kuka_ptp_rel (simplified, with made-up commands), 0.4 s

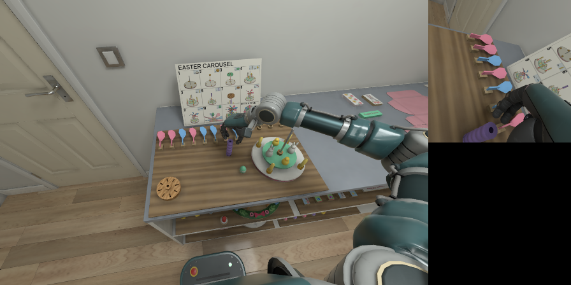R joints 72 62 -82 111 75 -49 6, 521 -148 126, 0 -1 -100, 71 70 0, 37, tips 15 21 124, 23 73 125, 6 73 125, -10 40 66, -22 39 60. Torso joints 753. Base. Camera 128 -16 618, 61 -9 -79, -15 -99 0

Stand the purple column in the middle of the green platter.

PTP_REL {A1 -2.93, A2 -1.85, A3 -0.93, A4 -2.52, A5 -2.15, A6 2.90, A7 -0.81}
GRIP(37.0)
